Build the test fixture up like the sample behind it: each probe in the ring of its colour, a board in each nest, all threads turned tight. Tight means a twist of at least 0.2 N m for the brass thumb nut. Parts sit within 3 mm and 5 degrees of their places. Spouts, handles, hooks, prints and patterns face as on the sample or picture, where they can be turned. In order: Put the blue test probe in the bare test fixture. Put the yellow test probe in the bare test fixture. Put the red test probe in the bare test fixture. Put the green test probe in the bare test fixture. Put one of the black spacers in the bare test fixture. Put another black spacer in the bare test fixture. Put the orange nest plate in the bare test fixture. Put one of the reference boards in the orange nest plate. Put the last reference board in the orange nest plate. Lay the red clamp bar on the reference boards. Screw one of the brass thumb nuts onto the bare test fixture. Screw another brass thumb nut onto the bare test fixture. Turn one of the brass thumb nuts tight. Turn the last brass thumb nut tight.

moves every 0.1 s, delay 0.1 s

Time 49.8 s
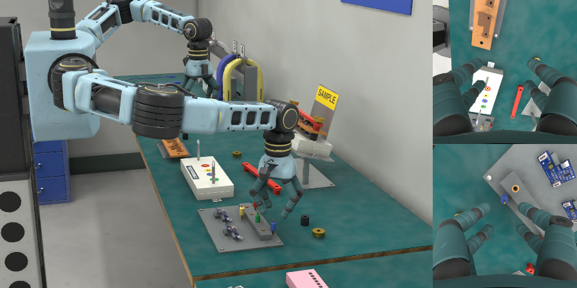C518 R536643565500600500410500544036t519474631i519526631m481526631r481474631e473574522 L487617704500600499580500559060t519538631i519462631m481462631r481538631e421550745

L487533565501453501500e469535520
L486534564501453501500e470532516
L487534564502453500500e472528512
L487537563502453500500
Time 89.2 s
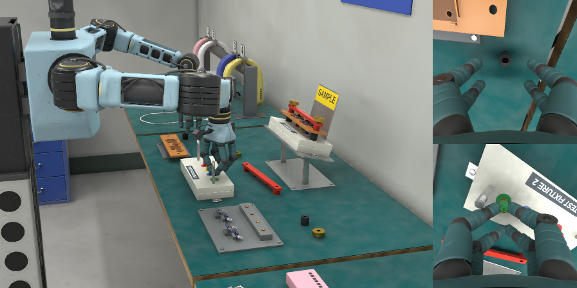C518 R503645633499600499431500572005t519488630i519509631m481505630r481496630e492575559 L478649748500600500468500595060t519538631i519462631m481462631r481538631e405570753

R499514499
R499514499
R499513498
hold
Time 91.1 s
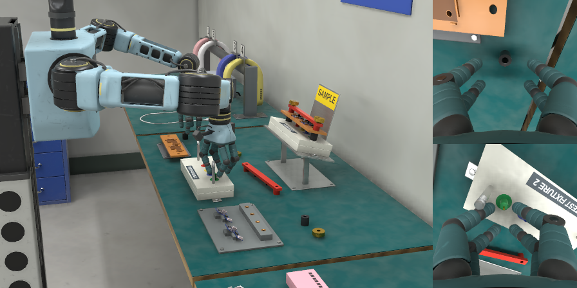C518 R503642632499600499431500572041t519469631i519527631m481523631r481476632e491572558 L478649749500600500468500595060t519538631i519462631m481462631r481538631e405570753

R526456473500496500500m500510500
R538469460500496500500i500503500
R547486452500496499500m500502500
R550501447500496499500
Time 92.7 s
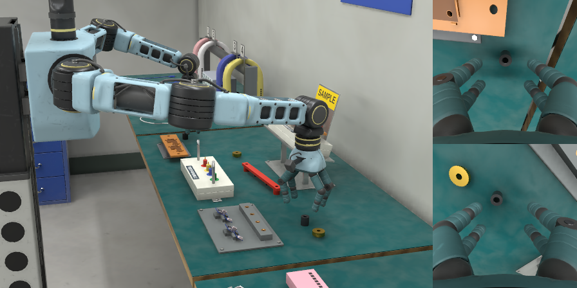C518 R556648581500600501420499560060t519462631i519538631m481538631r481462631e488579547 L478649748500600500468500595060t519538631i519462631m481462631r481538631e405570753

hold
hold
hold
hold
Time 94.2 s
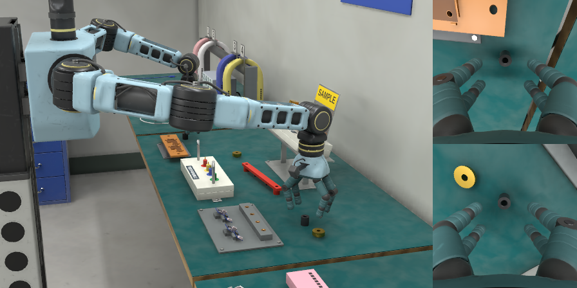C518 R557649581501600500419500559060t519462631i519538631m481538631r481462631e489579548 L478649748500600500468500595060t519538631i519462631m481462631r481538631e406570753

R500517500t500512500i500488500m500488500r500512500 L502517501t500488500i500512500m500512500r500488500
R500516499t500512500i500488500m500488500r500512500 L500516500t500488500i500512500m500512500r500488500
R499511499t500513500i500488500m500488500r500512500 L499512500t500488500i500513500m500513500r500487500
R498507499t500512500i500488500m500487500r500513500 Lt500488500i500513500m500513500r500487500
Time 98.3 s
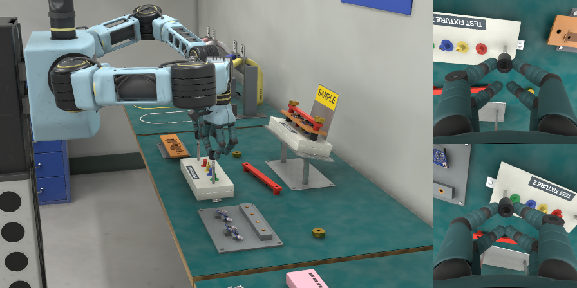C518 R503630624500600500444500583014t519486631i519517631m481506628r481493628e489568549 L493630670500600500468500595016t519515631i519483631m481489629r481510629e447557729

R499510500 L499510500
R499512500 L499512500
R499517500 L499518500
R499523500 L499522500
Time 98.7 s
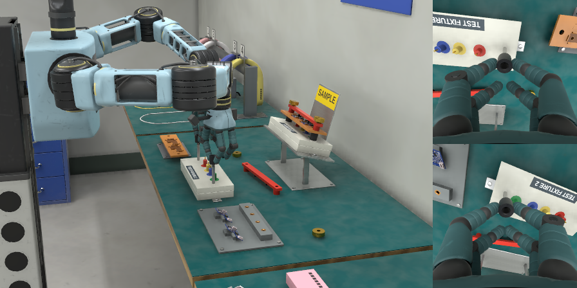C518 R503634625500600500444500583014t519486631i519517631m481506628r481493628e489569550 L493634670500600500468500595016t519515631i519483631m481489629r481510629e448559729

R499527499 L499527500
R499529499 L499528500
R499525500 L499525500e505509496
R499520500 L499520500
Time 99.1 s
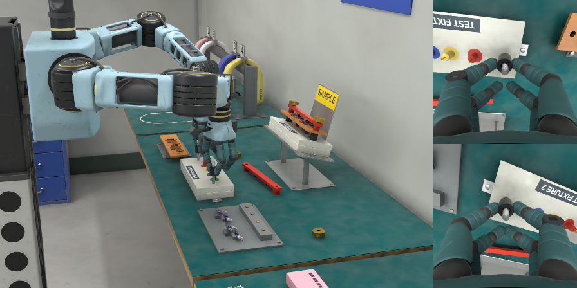C518 R503643624500600500444500583014t519486631i519517631m481506628r481493628e490573550 L493643670500600500468500595016t519515631i519483631m481489629r481510629e449562728

R499514500 L499514500
R499510499i500485494 L499509499
L499506500
hold
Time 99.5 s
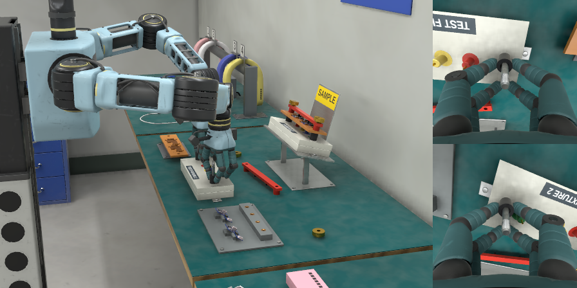C518 R503647624500600500444500583014t519486631i519517631m481506628r481493628e490575551 L493647670500600500468500595016t519515631i519483631m481489629r481510629e450564727

L499501500
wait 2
R499499500t500504498i500492497m500498499r500502499 L499499500t500498499i500503499
R499498500t500501500i500501500m500501500r500501500 L499498500t501500500i500501500
Rt500498500i500502500m500502500r500498500 L499497500t500502500i500498500m500498500r500502500
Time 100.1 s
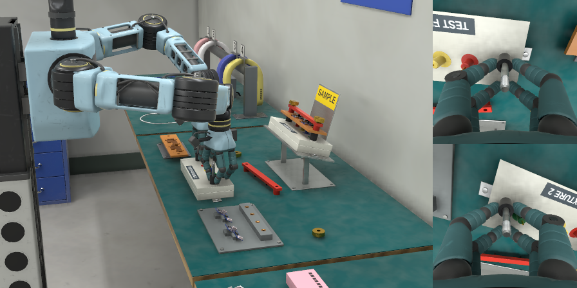C518 R503647624500600500444500583016t519486631i519517631m481507628r481493628e490575551 L493647670500600500468500595017t519516631i519483631m481489629r481510629e450564727

R499495500t500496500i500504500m500504500r500496500 L499495500t500504500i500496500m500495500r500505500
R499485500499501500500t500489500i500509500m500512502r500488502 L499487500500501500500t499511500i500489500m500488501r500513501
R499473499499502502500t500478500i500521500m500525503r500475503 L498475501500504500500t500513500i500488500m500485502r500516502
R499458494497505505500t500478500m500527503r500473503 L496462505500516499500i500491500m500487502r500514502
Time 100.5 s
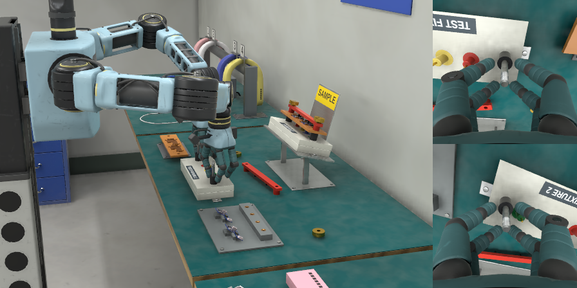C518 R504643624500600500445500584037t519474632i519527632m481518630r481482630e490573551 L493643670500600500469500595035t518526631i519474631m481480630r481520630e449562728

R499449486495508509500t500486499m500521501r500479501 L492453511500529499500m500491501r500509501
R500451469493510512500m500512500r500488500 L484456526500539500500t500501500
R499462451493512515500m500506500r500494500e489485473 L475466540501546500500m500497500
R499481437493513516500 L469483552501549500500r500502500
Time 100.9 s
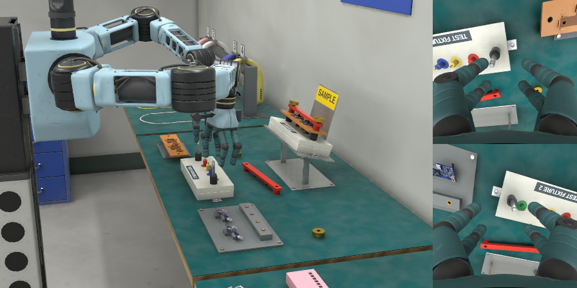C518 R504628616488599495454499589063t519460631i519540631m481538631r481462631e488568546 L489630677501600500505500600044t519530631i519470631m481471631r481529631e441558735

R499499430493513517500r500498500 L466497557501550500500
R498516429493513517500 L465510559501551501500
R498529432494513517500 L465519559501551501500
R498539443494512516500 L465526557501551501500e442519526
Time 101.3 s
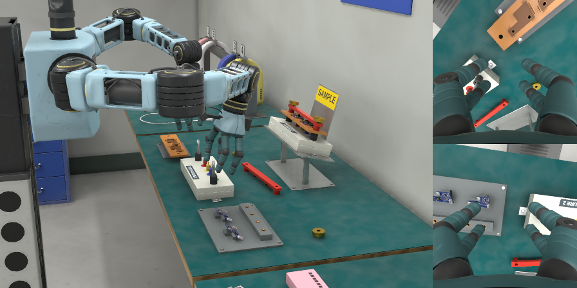C518 R503631594470595491467498595064t519460631i519540631m481540631r481460631e482570533 L479631695501600499557500582044t519530631i519470631m481471631r481530631e423562747

R499544456495511515500 L467530555501550501500
R499542472496508511500 L470534548501546500500
R499535484498506508500 L476535539501541500500
R499522493 L482533527501531500500
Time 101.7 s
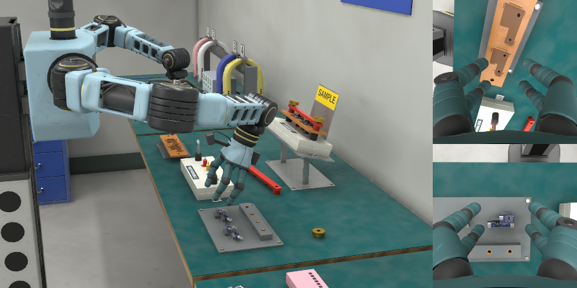C518 R503643583455589491478498597064t519460631i519540631m481540631r481460631e480576531 L469641711501600499590500543044t519530631i519470631m481471631r481530631e407568753

L489528516501522500500
L494519508501513500500
R499502499
hold
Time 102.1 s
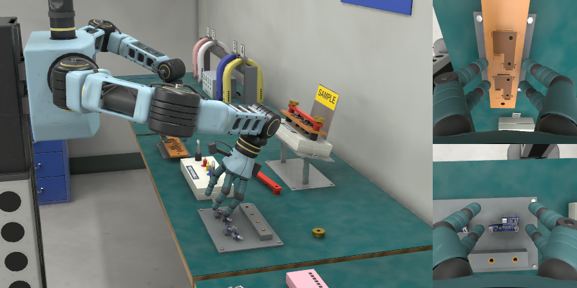C518 R503646583454588492479498598064t519460631i519540631m481540631r481460631e480577531 L467648715501600500597499524044t519530631i519470631m481471631r481530631e404571753

hold
hold
hold
Rt500496501i500504500m500504500r500496500 Lt500512500i500488500m500487500r500512500
Lt500518500i500483500m500482500r500517500
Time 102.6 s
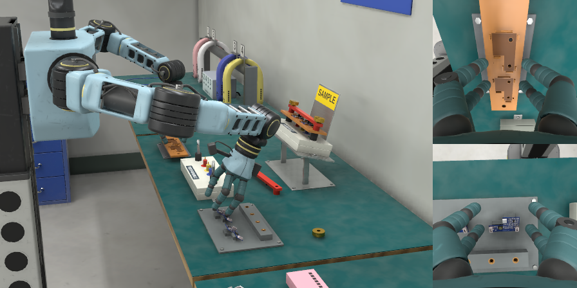C518 R503647583454588492479498598065t519459631i519541631m481540631r481459631e480577531 L467648715501600500597499524048t519532631i519468631m481468631r481532631e404571753

Rt500497500m500504500 Lt500515500m500484500
Lr500509500
hold
hold
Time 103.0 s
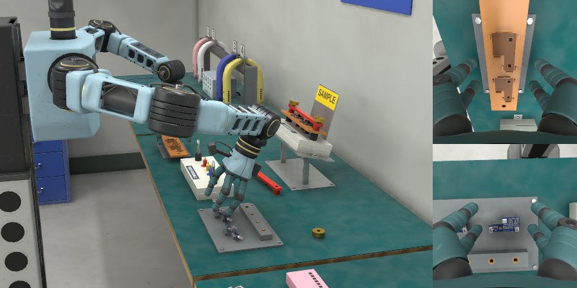C518 R503647583454588492479498598071t519456631i519544631m481544631r481456631e480577531 L467648715501600500597499524078t519547631i519453631m481453631r481547631e404571753

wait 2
R500505499499499501500
R501511499498498502500
R502515499
R501515499
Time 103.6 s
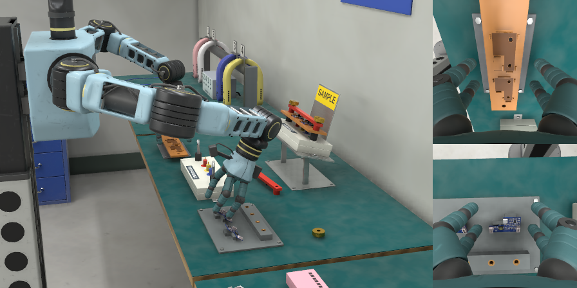C518 R503649582453587490478499597071t519456631i519544631m481544631r481456631e481578533 L467648715501600500597499524078t519547631i519453631m481453631r481547631e404571753

R500512499
R499508499
hold
hold
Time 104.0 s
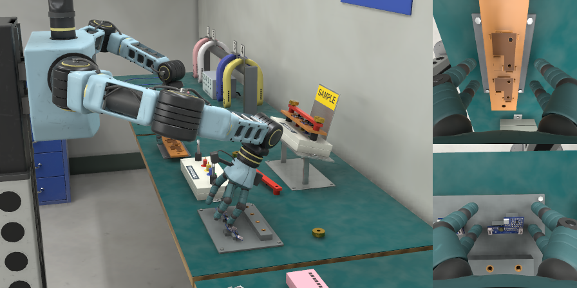C518 R504653582452587489477500597071t519456631i519544631m481544631r481456631e482579534 L467648715501600500597499524078t519547631i519453631m481453631r481547631e404571753

hold
Rt500506500i500495500m500494500r500506500
Rt500512500i500489500m500488500r500512500
Rt500511500i500489500r500512500
Rt500502500i500497500m500496500r500504500
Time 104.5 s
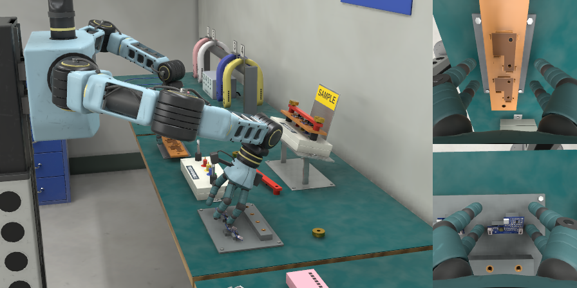C518 R504652582453587489477500597053t519466631i519536632m481536631r481464631e482579534 L467648715501600500597499524078t519547631i519453631m481453631r481547631e404571753

Rt500506499i500491499m500490499r500510499
Rt500506499i500490498m500489498r500511498
Rt500507499i500490498m500489498r500512498
Rt500504500i500494499m500489499r500512499
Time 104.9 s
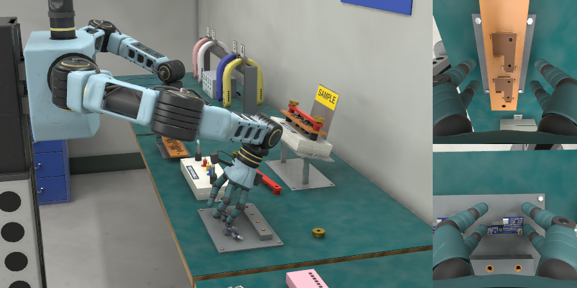C518 R504652582453587489477500597038t519472630i519526630m481534631r481466631e482579534 L467648715501600500597499524078t519547631i519453631m481453631r481547631e404571753

Rt500497501i500505501m500497500r500503500
hold
Rm500496500r500504501
Rm500495500r500505500
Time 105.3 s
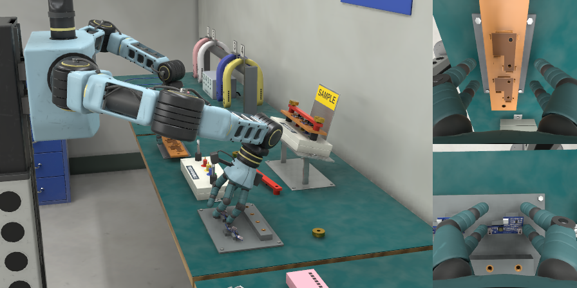C518 R504652582453587489477500597044t519470631i519530631m481534631r481465631e482579534 L467648715501600500597499524078t519547631i519453631m481453631r481547631e404571753

Rr500506500
Rm500494500r500507500
hold
R499500500501500499500m500493499r500508500
R498498500501500496500m500492499
R497495499502500491500r500509499
R494493498503500486500m500492499
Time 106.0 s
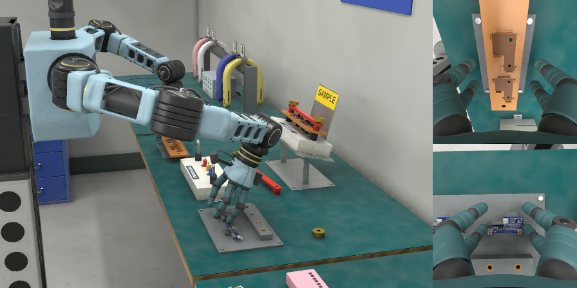C518 R504652582455589490477500597046t519469631i519531631m481534631r481466632e481579532 L467648715501600500597499524078t519547631i519453631m481453631r481547631e404571753

R492493498504500482500m500491499r500510499
R490495498505499480500r500510498
R490499498505499479500
R490502498505499478500m500490499r500511498
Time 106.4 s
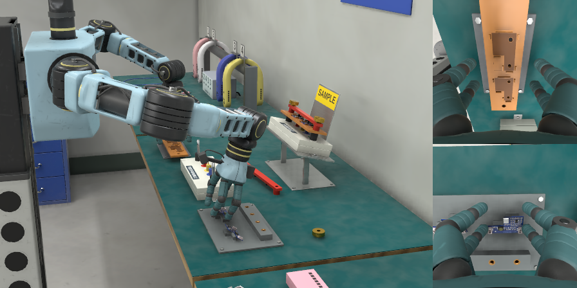C518 R502651582473596493477500597046t519469631i519531631m481534631r481467632e474576523 L467648715501600500597499524078t519547631i519453631m481453631r481547631e404571753

R490504498505500479500m500489498
R491506499504500482500r500511498
R493507499504500487500m500488498
R495506500502500492500m500488498
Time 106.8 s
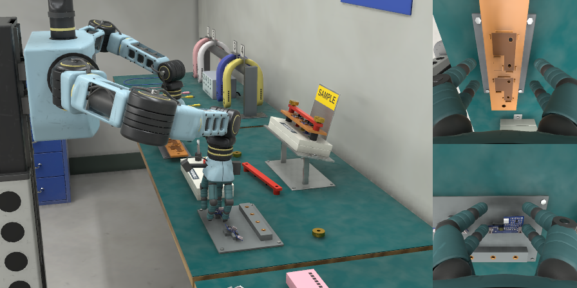C518 R500652581495600498476501597046t519469631i519531631m481534631r481467631e467576517 L467648715501600500597499524078t519547631i519453631m481453631r481547631e404571753

Rr500512498
Rm500487497r500512497
hold
Rm500486497r500513497
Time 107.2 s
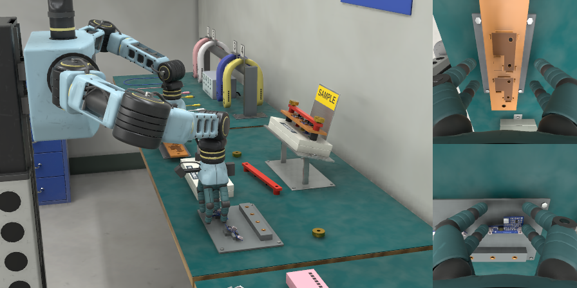C518 R499653582500600499477501597046t519469631i519531631m481533631r481467631e466577516 L467648715501600500597499524078t519547631i519453631m481453631r481547631e404571753

Rm500486498
Rr500514498
Rm500486498
Rm500485498r500515497
hold
Rr500516497
Rm500484497
hold
Rr500517497
Rm500483497
hold
Rr500518497
Rm500482497
hold
Rr500519497
Rm500481497
hold
Rr500520496
Rm500481496
Rm500480496
hold
Rr500521495
hold
Rm500479495r500522495
hold
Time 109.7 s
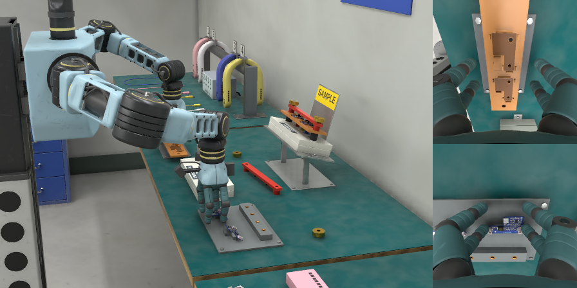C518 R499653582500600499477501597046t519469631i519531631m481533631r481467631e466577516 L467648715501600500597499524078t519547631i519453631m481453631r481547631e404571753

hold
Rm500478495
Rr500523494
hold
Rm500478494
Rm500477494
Rr500524494
hold
Rr500524493
hold
Rm500476494r500525493
hold
hold
Rm500475493r500525493
hold
Rr500526493
hold
Rm500474493
hold
Rr500527492
hold
Rm500473492
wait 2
Rr500528492
hold
Rt500489500i500511500m500483496r500518496
R500499499t500487500i500513500m500487497r500514497
Rm500489498r500512498
R500498500m500490498r500510498
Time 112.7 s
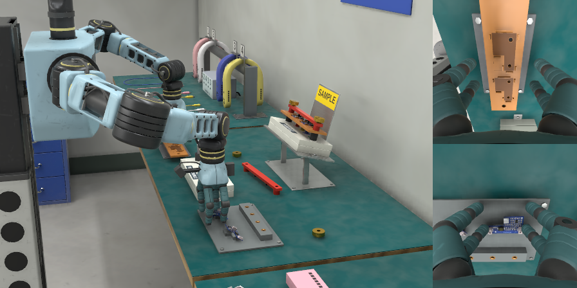C518 R499653581500600499477501597065t519459631i519540631m481534631r481467631e466577516 L467648715501600500597499524078t519547631i519453631m481453631r481547631e404571753

R499493499500500501500m500492498r500507498
R500483498499500504500m500494499r500505499
R503476491498501508500m500496499r500503499
R509475480497502514500m500498500r500502500e504490502
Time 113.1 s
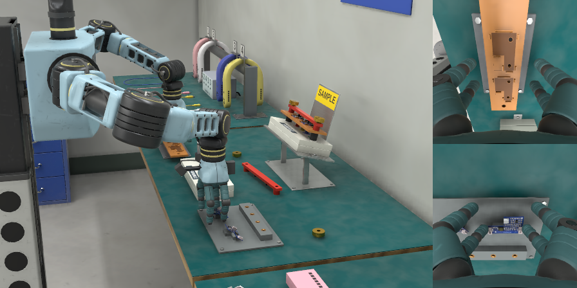C518 R499650581498600499477501597071t519456631i519544631m481534631r481466631e466576516 L467648715501600500597499524078t519547631i519453631m481453631r481547631e404571753

R514479470496502519500m500499500r500500499
R518484463495503523500m500501500r500498500
R519490460496503524500m500503500r500497500
R519496460496503524500m500505500r500496500
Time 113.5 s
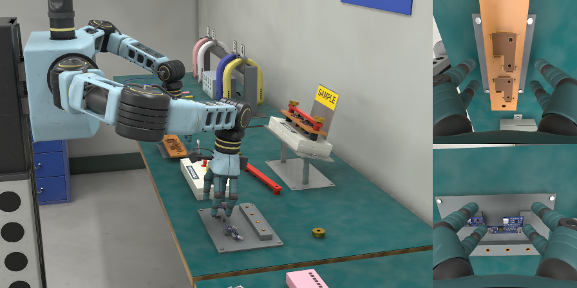C518 R503644572477597495479501598071t519456631i519544631m481535631r481464631e468574518 L467648715501600500597499524078t519547631i519453631m481453631r481547631e404571753

R516502463496502521500m500507500r500494500
R512509471496502517500m500507500r500493500
R508512481497501511500
hold
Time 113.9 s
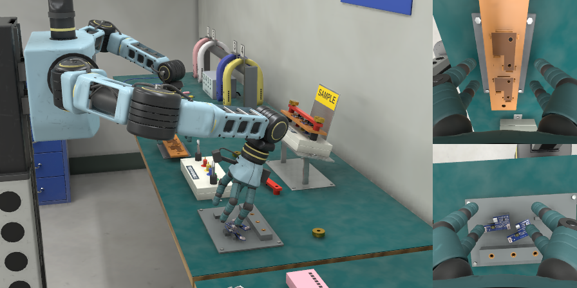C518 R508645560455589492482500598071t519456631i519544631m481542631r481458631e473575522 L467648715501600500597499524078t519547631i519453631m481453631r481547631e404571753

R501505496499500502500
hold
hold
hold
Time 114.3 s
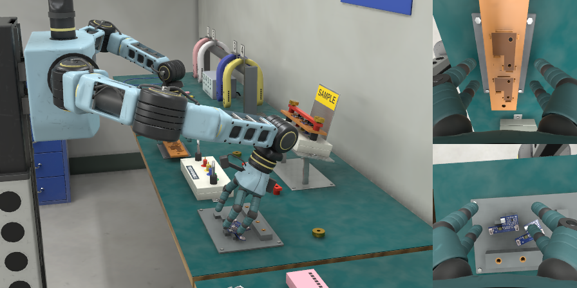C518 R509647559453588491482500598071t519456631i519544631m481543631r481457631e474576523 L467648715501600500597499524078t519547631i519453631m481453631r481547631e404571753

R499500500500500500500
Rt500497501i500503501m500504501r500497501
Rt500490501i500510501m500510501r500490501
Rt500483501i500517501m500517501r500483501
R499499499t500483500i500518500m500518500r500481500
Rt500488499i500513499m500514499r500486499
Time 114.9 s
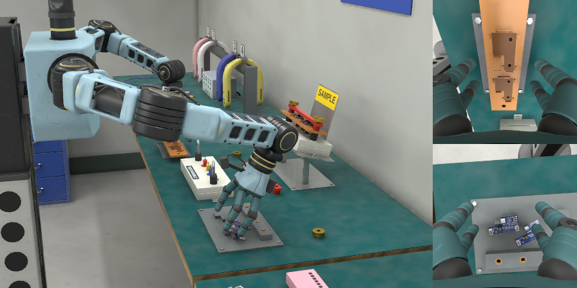C518 R509647559452587491482500598097t519443632i519556632m481556632r481444632e474576523 L467648715501600500597499524078t519547631i519453631m481453631r481547631e404571753

Rt500494499
Ri500503499
hold
Rt500504500i500496500m500495500r500505500 L499500500t500495500i500504500m500505500r500496500
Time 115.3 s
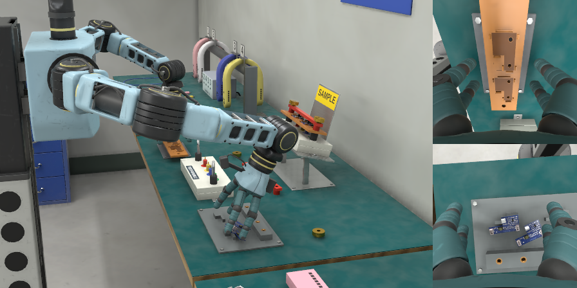C518 R509647559452587491482500598112t519434631i519566631m481566631r481434631e474576523 L467648715501600500597499524078t519547631i519453631m481453631r481547631e404571753

R499500500t500512500i500488500m500488500r500512500 L498505500500500501500m500506500r500495500
R499501500m500488500r500512500 L497510501t500495500i500504500
R499502500t500510499i500490499m500489499r500511499 L497514501t500495500i500504500m500505500r500495500
R499503500t500510500i500490500m500489500r500511500 L498514501t500495500i500504500m500505500r500495500
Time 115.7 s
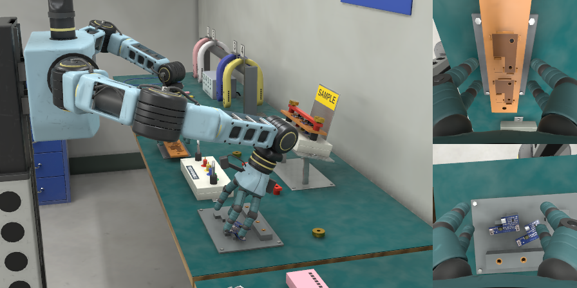C518 R509647559452587491482500598091t519446631i519554631m481554631r481447631e474576523 L466651715500600500597500524068t519541631i519457631m481458631r481542631e404571753

R499503500t500511497i500489498m500489497r500511496 L499511500t500495500i500505500m500505500r500495500
R499503501500498499500t500512490i500488492m500488490r500512489 L499506500t500495500i500505500m500505500r500495500
R499503506501485496500t500515484i500487486m500485485r500515484 L499503500t500495500i500505500m500505500r500495500
R499502512503468491500t500515484i500484483m500485484r500515484 Lt500495500i500505500m500505500r500495500
